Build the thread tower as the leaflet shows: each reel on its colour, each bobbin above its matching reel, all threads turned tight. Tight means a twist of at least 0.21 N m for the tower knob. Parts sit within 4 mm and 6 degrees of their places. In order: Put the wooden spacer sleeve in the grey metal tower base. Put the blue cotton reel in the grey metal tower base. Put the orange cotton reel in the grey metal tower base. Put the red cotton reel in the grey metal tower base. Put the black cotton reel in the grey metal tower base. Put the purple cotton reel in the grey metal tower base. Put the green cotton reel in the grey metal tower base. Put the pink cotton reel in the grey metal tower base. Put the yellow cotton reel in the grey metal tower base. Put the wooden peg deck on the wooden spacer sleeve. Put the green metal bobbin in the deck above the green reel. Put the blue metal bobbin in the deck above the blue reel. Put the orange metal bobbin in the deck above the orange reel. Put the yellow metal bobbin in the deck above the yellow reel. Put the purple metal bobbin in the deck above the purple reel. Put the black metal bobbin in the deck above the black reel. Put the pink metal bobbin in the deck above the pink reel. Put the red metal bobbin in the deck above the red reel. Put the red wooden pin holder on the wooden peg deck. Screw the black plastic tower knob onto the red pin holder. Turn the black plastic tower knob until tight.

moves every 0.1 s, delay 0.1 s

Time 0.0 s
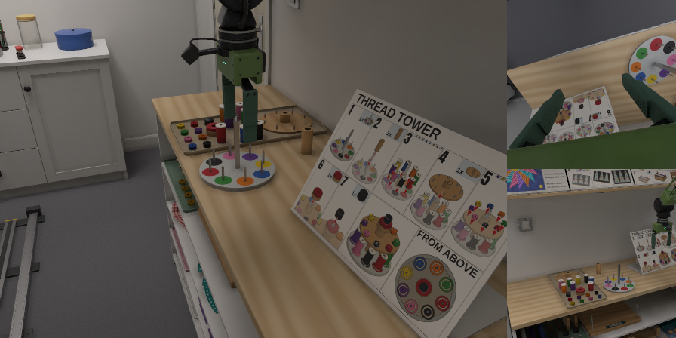C528 R494575433500600500464500593104e400448411

hold
B500504501
B500514502
B500528504
B500542505
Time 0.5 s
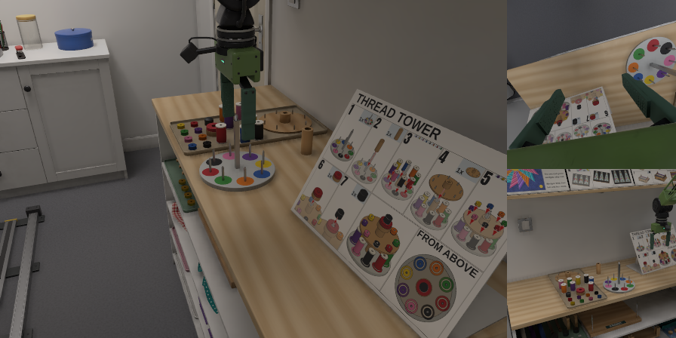C528 R492575439500600500464500593104e398448417

B500551507
B501555508
B501555508
B501552507
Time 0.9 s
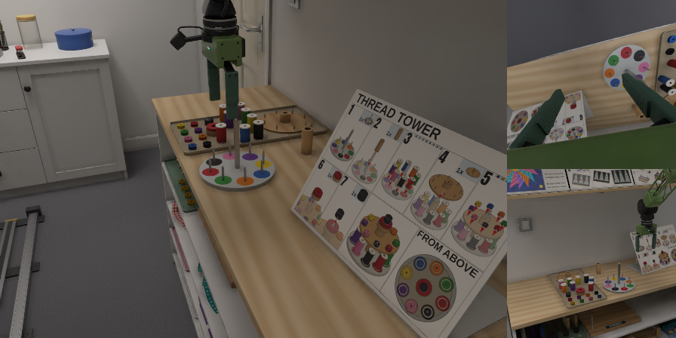C528 R483575466500600500462500592104e389448441

B501544506
B501533504
B501520503
hold
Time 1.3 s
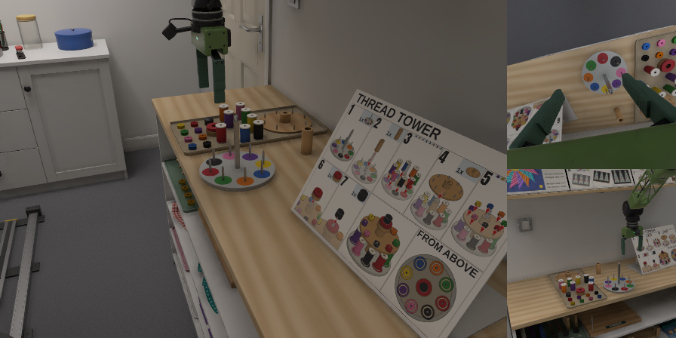C528 R476575483500600500461500592104e383448457

hold
hold
hold
hold
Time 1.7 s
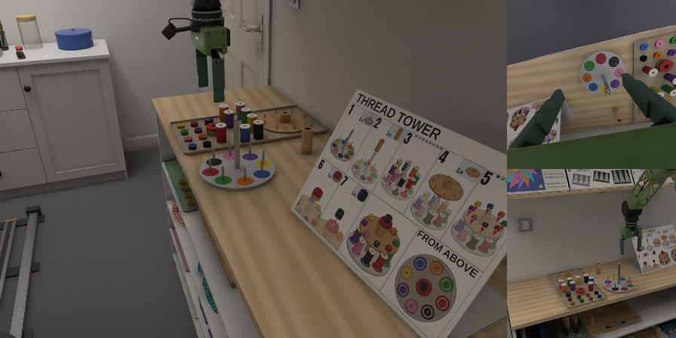C528 R476575483500600500460500592104e383448457

hold
R505503503500500500460
R511506508500500500460
R521513515500500500460
R529517521500500500460
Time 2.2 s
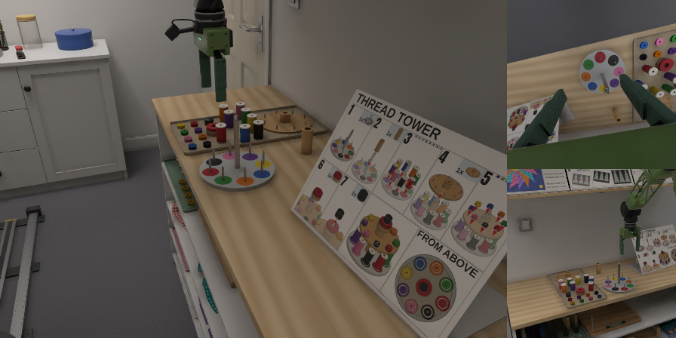C528 R480577485500600500460500592083e388451460

R535521525500500500471
R538522526
R538522526
R539523527
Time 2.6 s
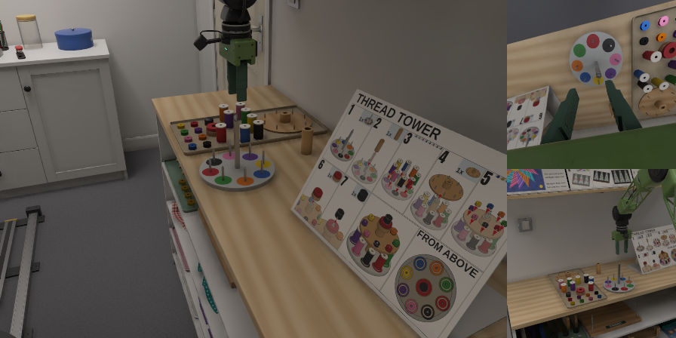C528 R495586496500600500460500592047e403464467

R538522527
R538522527
R538522527
R538522527
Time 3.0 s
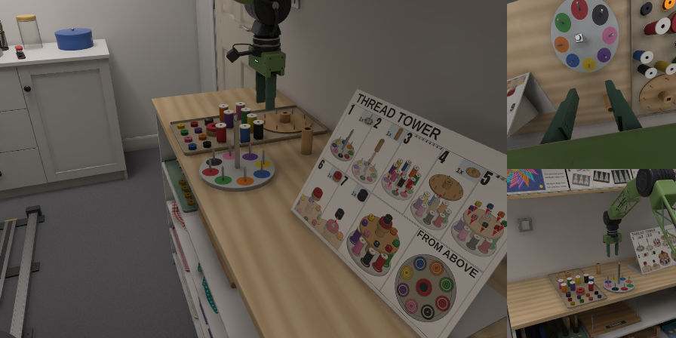C528 R512595508500600500460500592047e417480475

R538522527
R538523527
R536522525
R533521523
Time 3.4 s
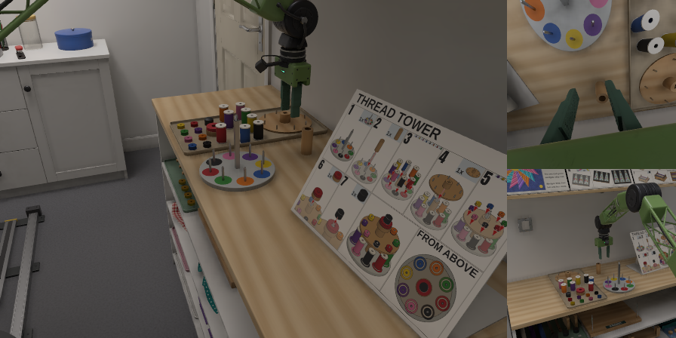C528 R528605519500600500461500592047e430499483

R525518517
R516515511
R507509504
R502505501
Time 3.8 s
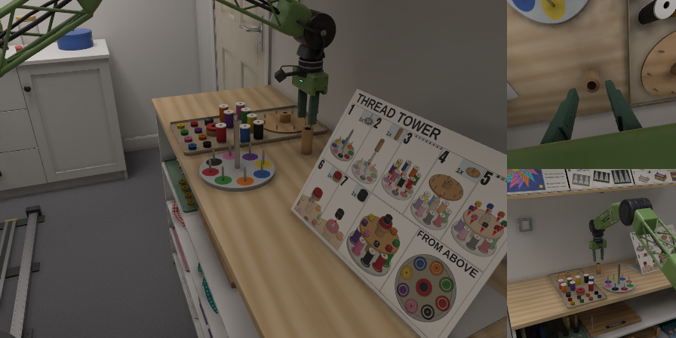C528 R538612526500600500460500592047e436510487

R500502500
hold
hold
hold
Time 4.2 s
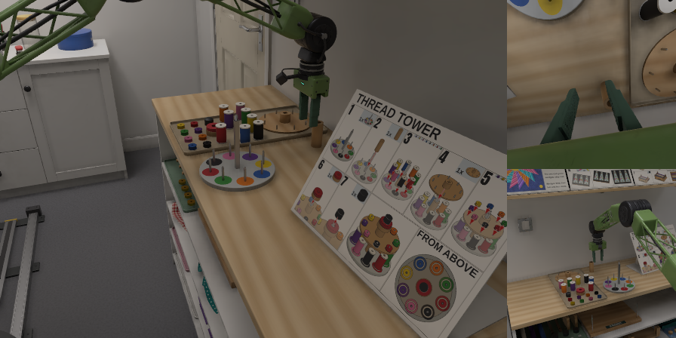C528 R538613526500600500460500592047e436511487

hold
R503501504
R507502509
R512504517
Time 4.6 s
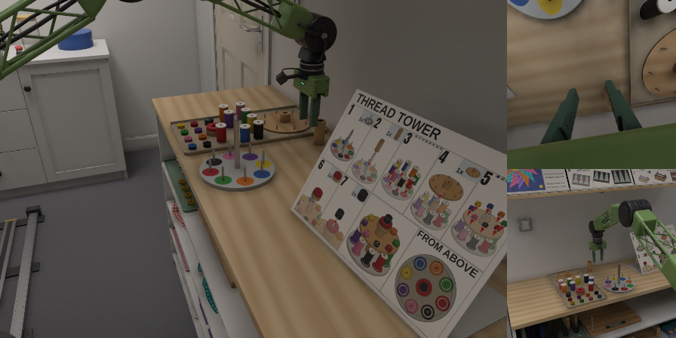C528 R539613527500600500461500592047e437513488

R517504523
R516506523
R513508518
R508509509
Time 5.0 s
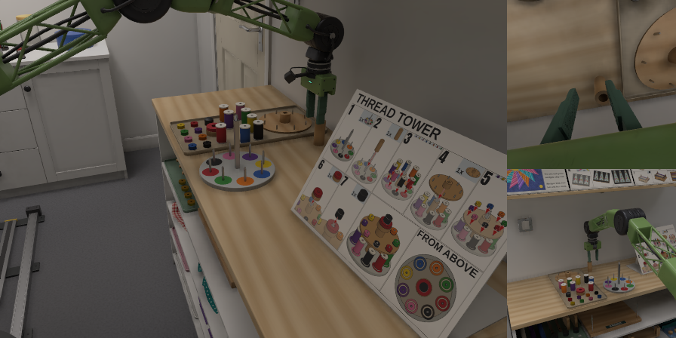C528 R545615536500600500460500592047e442526494

R504513503
R500510500
R500508500
hold
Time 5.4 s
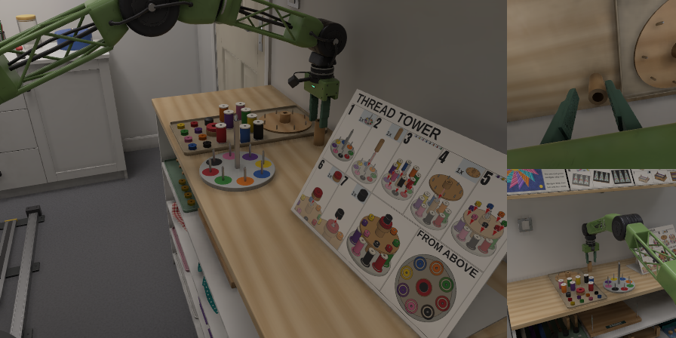C528 R547620537500600500460500592047e443529494

hold
hold
hold
hold
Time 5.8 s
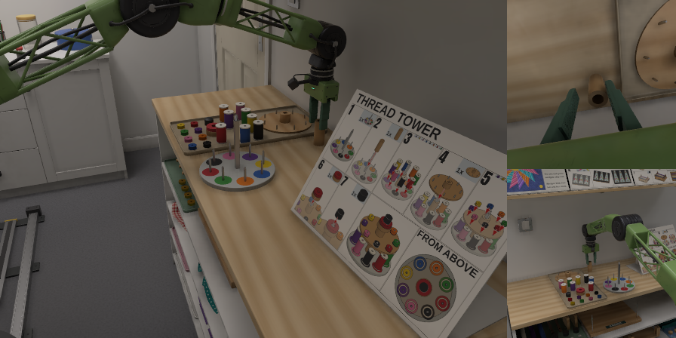C528 R547620537500600500460500592047e443529494

hold
R500500500500500500460
R500500500500500500460
R500500500500500500460
R500500500500500500468
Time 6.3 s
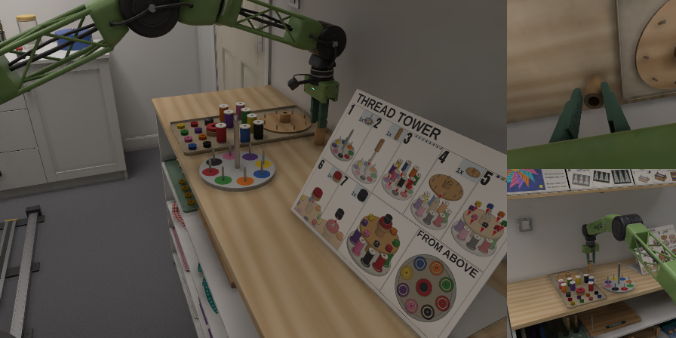C528 R547620537500600500460500592022e443529494

hold
hold
R499497500
R498490499
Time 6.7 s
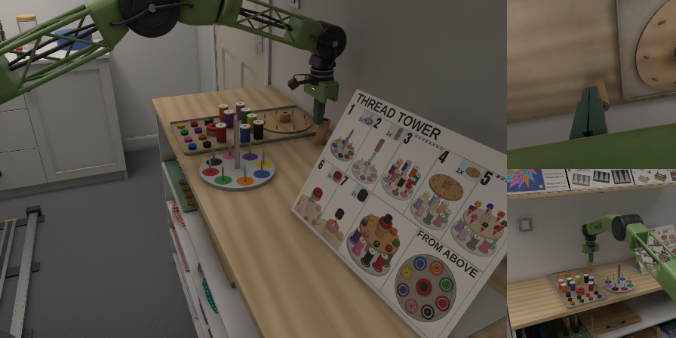C528 R547620537500600500460500592000e443529494

R492481495
R483472488
R473467481
R467469476
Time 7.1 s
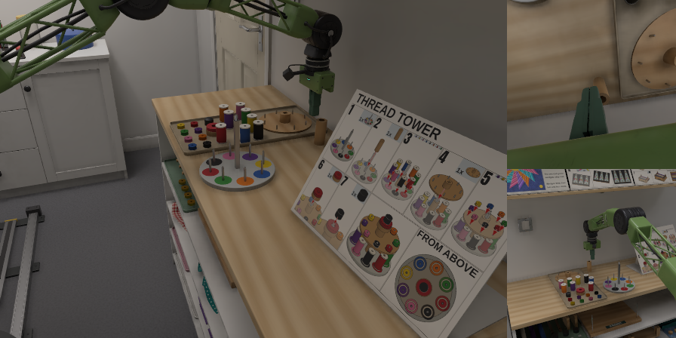C528 R540609533501600500460500592000e437513491

R464473474
R462473473
R462472473
R462473474
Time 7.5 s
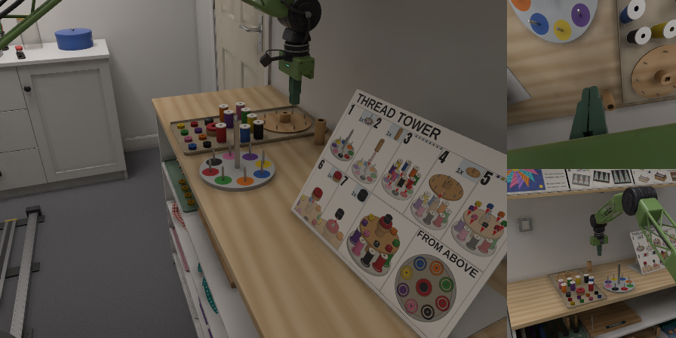C528 R523597521501600500460500592000e423490482

R462474474
R462473474
R463472473
R463473473
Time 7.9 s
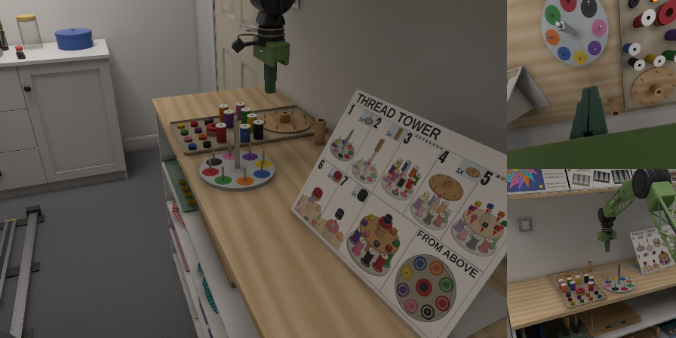C528 R507586509501600500461500592000e409471474

R464475474
R465478476
R472486480
R481495486
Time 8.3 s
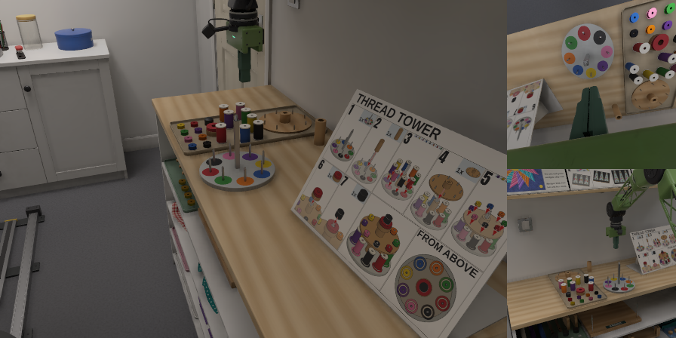C528 R492577499501600500460500592000e396458467

R491503493
R497505498
R499504500
R500503500
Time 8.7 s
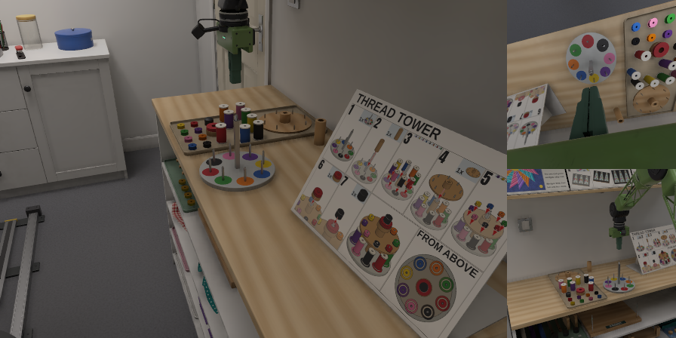C528 R490578497500600500460500592000e394457466

hold
hold
hold
R506503504500500500540
R513507510500500500540
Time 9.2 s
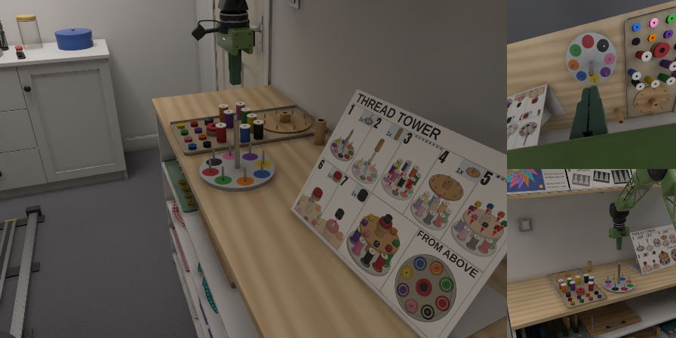C528 R490579497500600500461500592000e396458466

R524514518500500500540
R533517524500500500539
R539522529
R540523530
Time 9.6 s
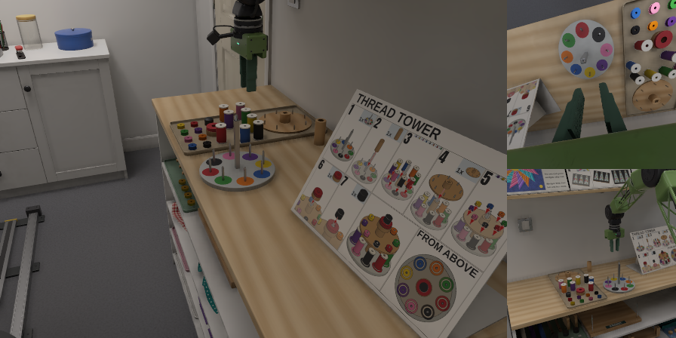C528 R502585506500600500460500592041e407469473

R541522531
R542522531
R541523530
R541523530
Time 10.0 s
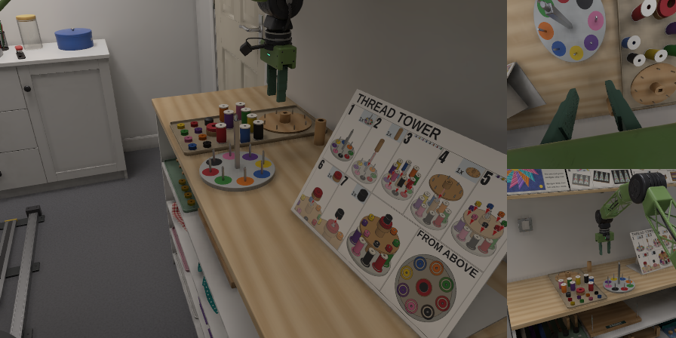C528 R519594519499600500460500592046e422488482

R541523531
R541523531
R539521529
R536521526
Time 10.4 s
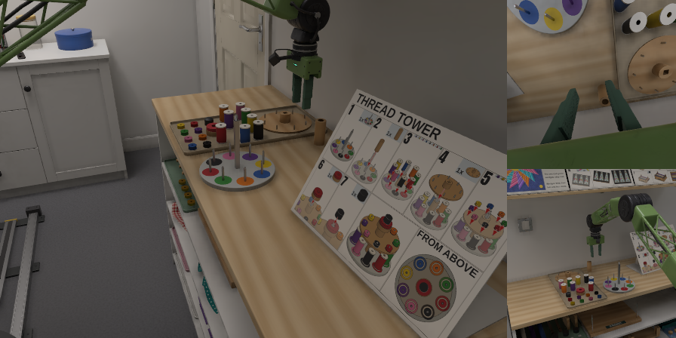C528 R537604532499600500460500592046e436513491

R529519521
R521517515
R511511508
R504507503
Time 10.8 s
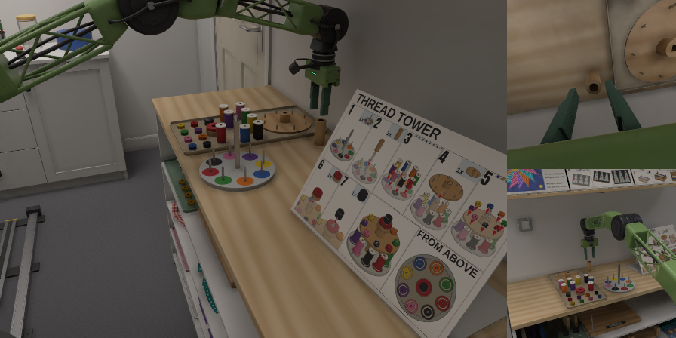C528 R548612540499600500460500592046e443532496

R501503501
hold
hold
hold
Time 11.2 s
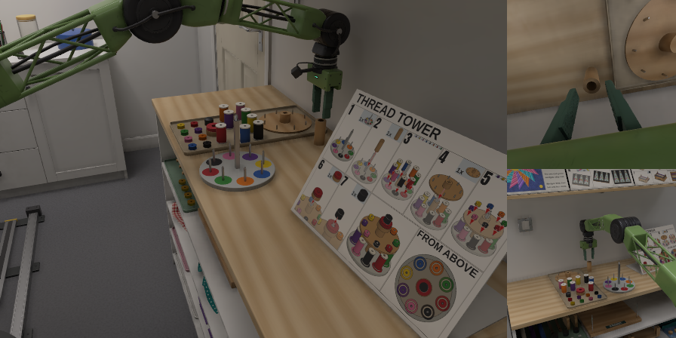C528 R549613541500600500460500592046e444532496

hold
R500504500
R501509501
R501514501
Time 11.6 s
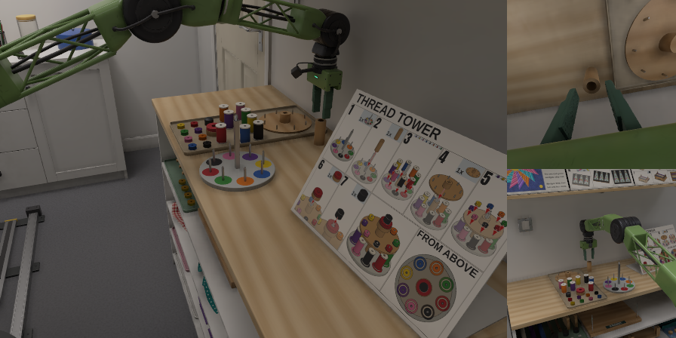C528 R549614541500600500460500592046e444533496

R501516500
R500512500
R500508500
R500503500
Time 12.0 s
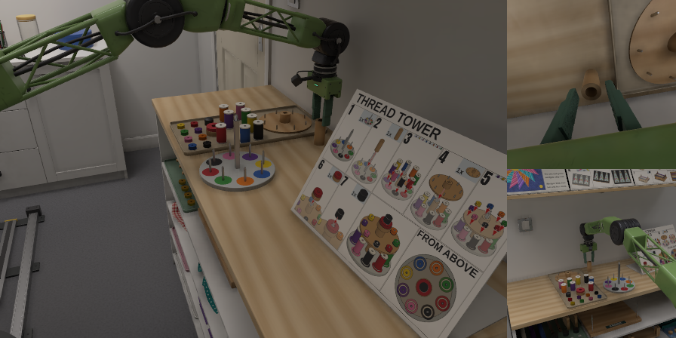C528 R549620541500600500460500592046e445535497

hold
R500500500500500500460
R500500500500500500460
R500500500500500500460
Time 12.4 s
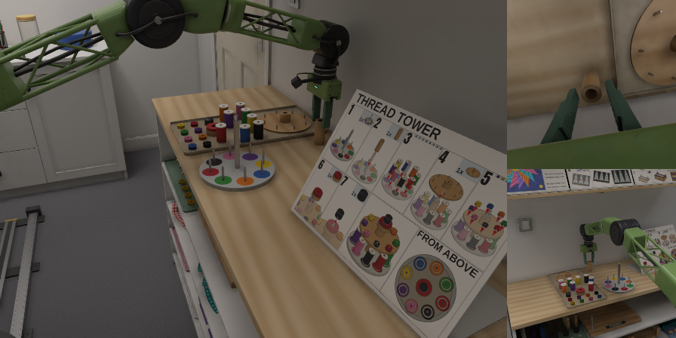C528 R549620541500600500460500592042e445535497

R500500500500500500464
hold
hold
R499499500
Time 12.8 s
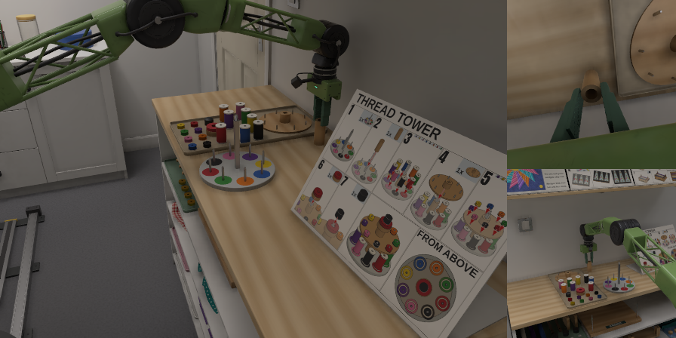C528 R549620541500600500460500592030e445535497

R498493499
R495486496
R485479489
R475474481
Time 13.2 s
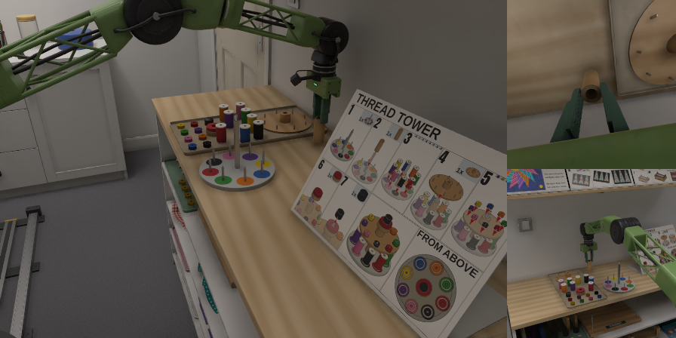C528 R547617540500600500460500592030e442527495

R467470476
R464472473
R462473472
R462472471
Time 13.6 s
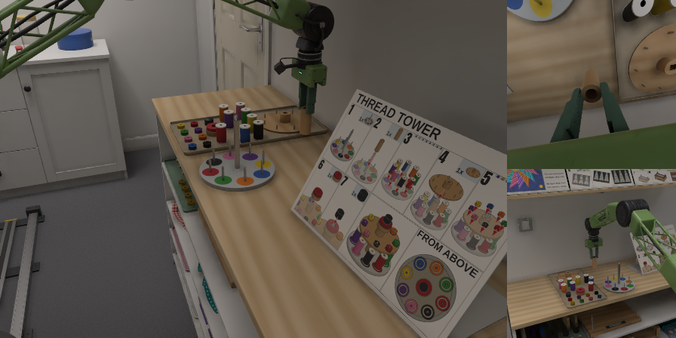C528 R533605529501600500460500592030e430500487

R462472472
R462472472
R462472472
R462472472
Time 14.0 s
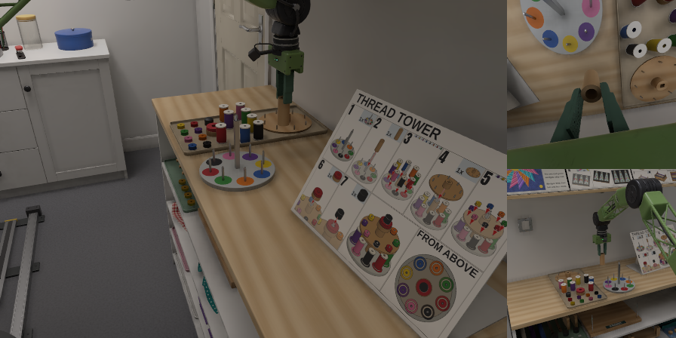C528 R516593517501600500460500592030e416479478

R462472472
R463472472
R464475473
R466479475
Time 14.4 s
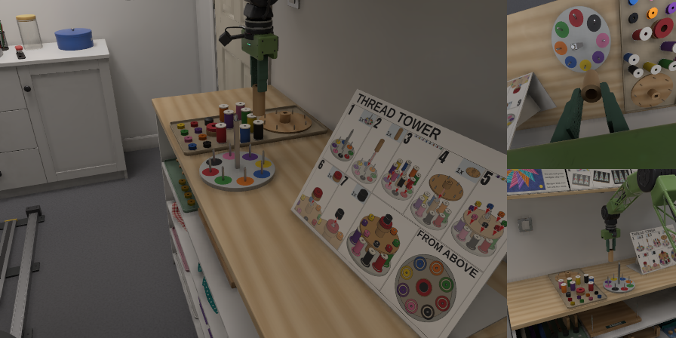C528 R500581505501600500460500592030e401463470

R475488481
R484497487
R493504494
R498505498
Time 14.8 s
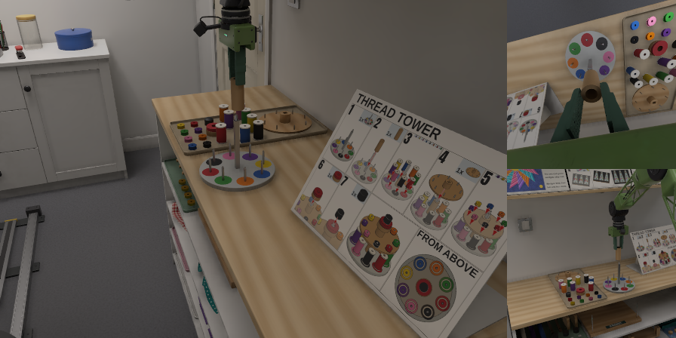C528 R490577497500600500460500592030e394457466

hold
R501502501
hold
R500501500
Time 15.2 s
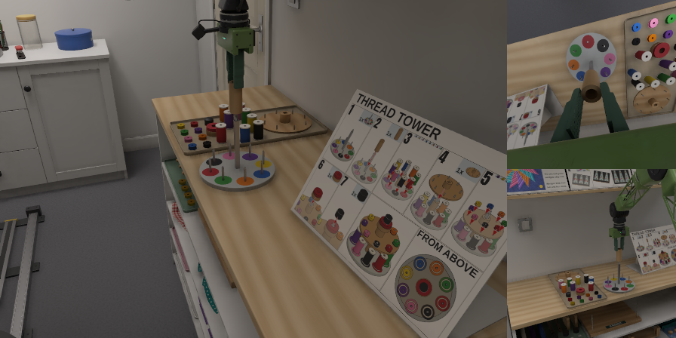C528 R490578497500600500460500592030e395457466

hold
hold
R500505500
R499510500
